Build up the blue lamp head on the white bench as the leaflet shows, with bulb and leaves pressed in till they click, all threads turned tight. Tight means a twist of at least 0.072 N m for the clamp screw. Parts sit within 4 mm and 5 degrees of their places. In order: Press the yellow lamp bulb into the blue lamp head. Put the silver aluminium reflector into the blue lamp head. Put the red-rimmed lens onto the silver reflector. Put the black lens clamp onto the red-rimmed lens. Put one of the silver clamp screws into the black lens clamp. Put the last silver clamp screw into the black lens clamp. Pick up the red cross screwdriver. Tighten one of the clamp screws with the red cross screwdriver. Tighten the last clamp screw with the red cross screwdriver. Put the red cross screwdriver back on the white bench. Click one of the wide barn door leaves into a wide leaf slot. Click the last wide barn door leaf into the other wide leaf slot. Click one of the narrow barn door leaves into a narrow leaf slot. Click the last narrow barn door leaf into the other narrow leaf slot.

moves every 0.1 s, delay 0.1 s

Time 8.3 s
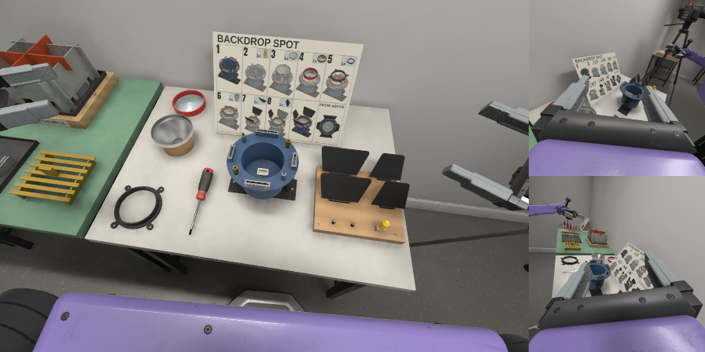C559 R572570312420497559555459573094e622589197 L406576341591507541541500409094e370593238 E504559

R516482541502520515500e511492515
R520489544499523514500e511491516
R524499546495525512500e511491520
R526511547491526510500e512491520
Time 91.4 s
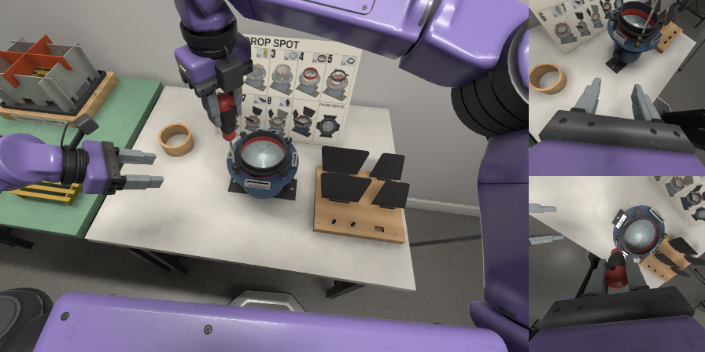C559 R482583332500600500584500555032e559538300 L441617324568564535546500411056e369560232 E504559

R501503501499570500500
R500503501499570500500
R500503500500570500500
R500503500500570500500e501510505
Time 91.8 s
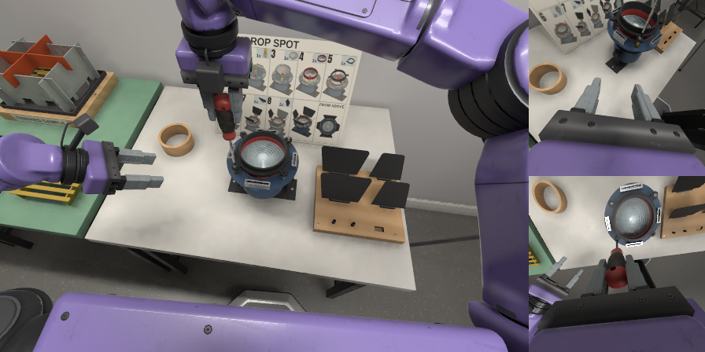C559 R482584332500600500598500480032e560540300 L441617324568564535546500411056e369560232 E504559

R500503500500570500500
R501503500499570500500
R501503500499570500500
R501503500500570500500
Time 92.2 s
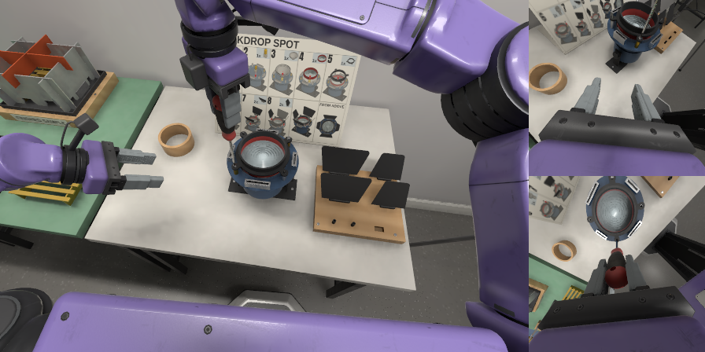C559 R483584332500600500555500417032e560542302 L441617324568564535546500411056e369560232 E504559

R500503500500571500500
R500503500500570500500
R500503500500570500500
R500502500500566500500
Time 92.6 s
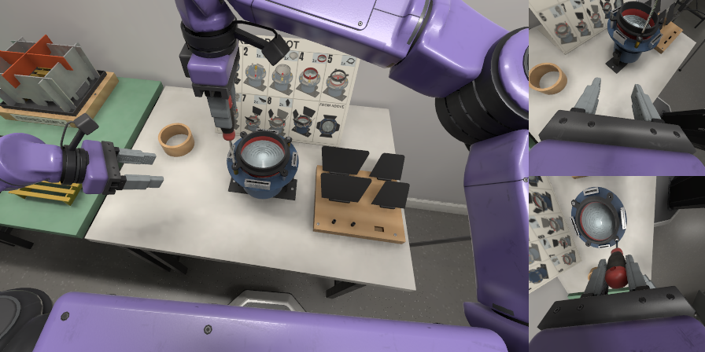C559 R483584332500600500480500402032e560544303 L441617324568564535546500411056e369560232 E504559

R500499500500549500500
R500496500500524500500
R500495500500489500500
R501496500500460500500
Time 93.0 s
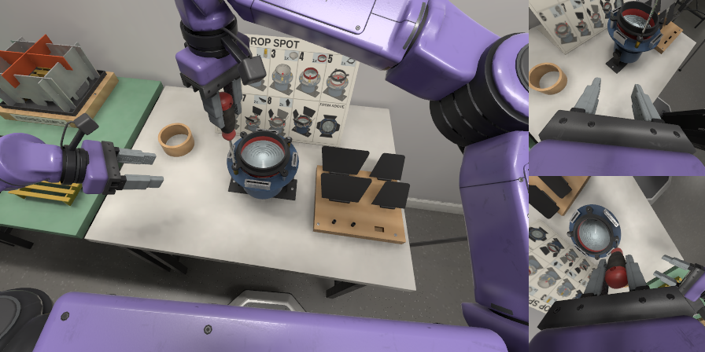C559 R483583331500600500436500423032e560546303 L441617324568564535546500411056e369560231 E504559

R501498500500441500500
R501499500500434500500
R500499501500432500500
R500499501500432500500
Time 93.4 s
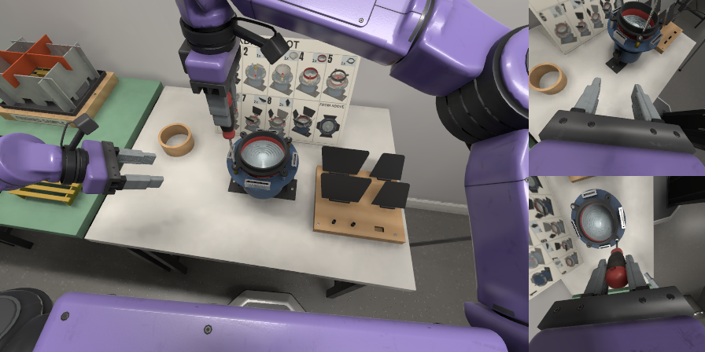C559 R483582332500600500493500400032e560544302 L441617324568564535546500411056e369560231 E504559

R500500500500431500500
R500500500500431500500
R500500500500431500500
R500499500500432500500
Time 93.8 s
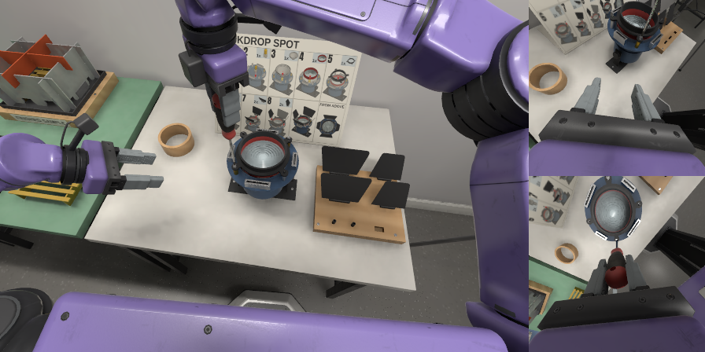C559 R483583332500600500566500425032e560541301 L441617324568564535546500411056e369560232 E504559

R500499500500432500500
R500499500500431500500
R500500500500431500500
R499500500500431501500
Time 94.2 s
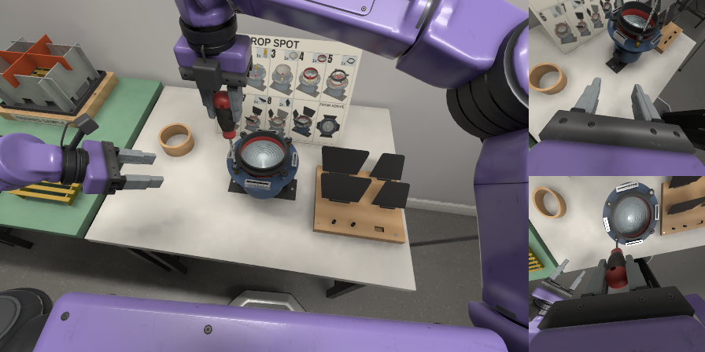C559 R483582332500600500600500493032e559540300 L441617324568564535546500411056e369560231 E504559

R499500499500431501500
R500500500500431500500
R500499499500431500500
R500499500500431500500
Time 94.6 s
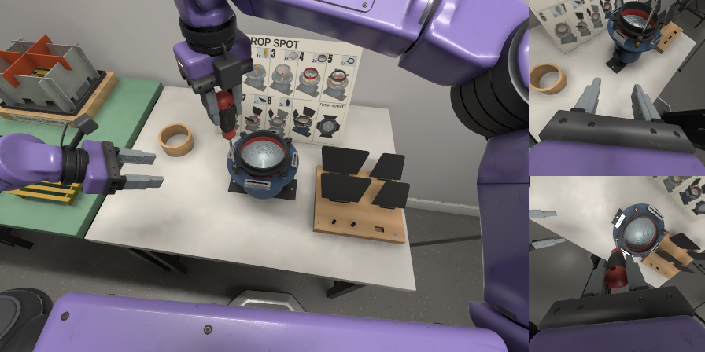C559 R482583332500600500576500566032e559538299 L441617324568564535546500411056e369560231 E504559

R500499499500431500500
R500500500500431500500
R501500500500431500500
R501500500500431500500
